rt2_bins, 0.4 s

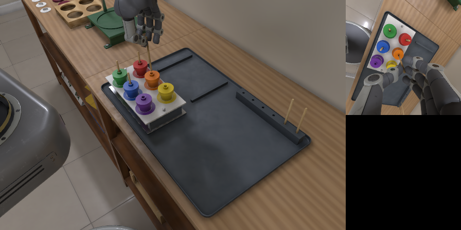R 551 141 242, 20 3 -98, 97 16 20, 2, tips 0 -12 176, 30 9 177, 0 13 179, -30 9 177. Camera 50 -412 690, 50 47 -73, 63 -77 -6

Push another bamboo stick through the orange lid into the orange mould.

0 130 129 113 125 134 128 255 128 128 128 128 128 128 128 128 128 128 128 128
